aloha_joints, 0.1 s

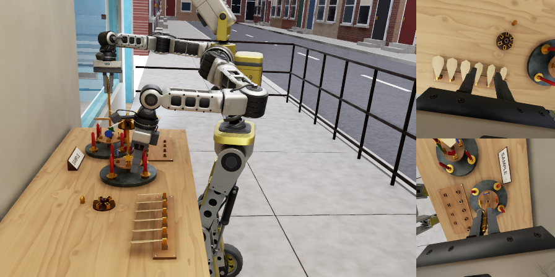R joints 94 -1 -86 59 -80 88 -44, 497 80 269, -6 20 -98, 97 23 -1, 9. L joints 109 124 -106 108 -99 81 -4, 223 582 171, 21 4 -98, 18 -98 -1, 40. Torso joints 464. Base. Camera -89 1555 610, 10 -94 -33, -99 -13 5
[1.898, 2.173, -1.848, 1.892, -1.737, 1.413, -0.077, 0.36, 1.648, -0.011, -1.493, 1.024, -1.394, 1.531, -0.760, 0.08, 0.464, 0.000, 0.000, 0.000]

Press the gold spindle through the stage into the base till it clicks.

[1.898, 2.173, -1.849, 1.890, -1.735, 1.412, -0.079, 0.36, 1.621, -0.007, -1.508, 1.037, -1.415, 1.499, -0.758, 0.00, 0.464, 0.000, 0.000, 0.000]
